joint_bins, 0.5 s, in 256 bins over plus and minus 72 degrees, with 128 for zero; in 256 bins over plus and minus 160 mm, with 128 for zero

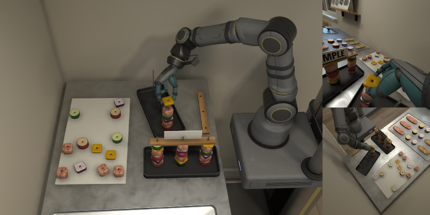R joints 8 9 -26 113 56 67 -68, 428 -59 159, -14 48 -87, 96 29 0, 20, tips 13 16 104, 13 60 105, 5 38 54. Torso joints 532. Base. Camera 486 774 1055, -3 -66 -75, -100 3 1

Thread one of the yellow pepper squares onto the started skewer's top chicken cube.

129 133 129 131 132 125 121 15 128 128 128 128 128 128 128 128 128 128 128 128 128
